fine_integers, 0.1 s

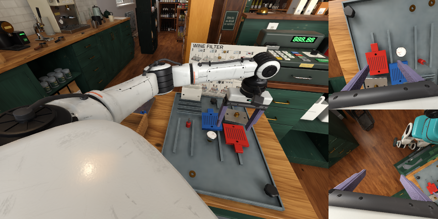R 360 -421 419, 0 0 -100, 0 100 0, 128. L 574 209 84, 3 2 -100, -68 73 0, 104. Base. Head 54 41. Camera 120 68 505, 44 61 -66, 81 -59 0
35998,-42104,41913,36,31411,-5,12800,57364,20876,8375,-11402,28937,154,10392,0,0,0,9427,7213

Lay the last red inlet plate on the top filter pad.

35984,-42079,41921,35,31415,14,12800,58685,18609,7975,-11513,29210,-139,10392,-3,0,-2,9417,7213
